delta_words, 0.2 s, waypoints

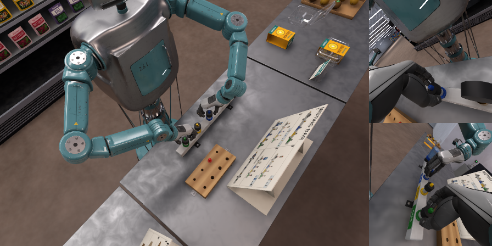R -84 958 502, -1 100 0, 88 1 47, 38, tips 15 20 125, 21 73 125, 5 73 125. L 31 957 638, 1 100 0, 100 -1 3, 38, tips 15 -20 125, 21 -73 126, 4 -73 126. Base. Camera 1049, -8 85 52, 100 9 0

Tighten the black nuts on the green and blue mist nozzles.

R up 1 near 1 ccw 18 close 1t500500500i500500500m500499500 L right 0 ccw 18 open 1t500500500i500500500m500500500 B500500500
